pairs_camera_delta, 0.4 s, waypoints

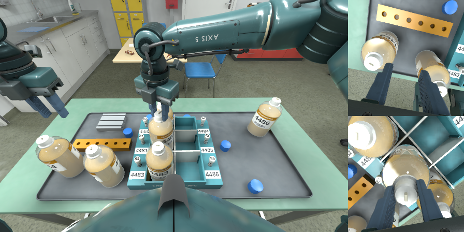R -45 -5 426, 0 71 71, 87 35 -35, 31. L -327 -9 371, 0 71 71, 100 -1 1, 38. Base. Head 0 45. Camera 530, 0 -71 -71

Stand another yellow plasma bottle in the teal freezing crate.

R: position x=+0 y=+18 z=+18 rotation rx=-0.1 ry=+0.1 rz=-0.1 grip=-31 | L: position x=+0 y=+0 z=-1 | base forward=+0 left=+0 turn_left=+0.0
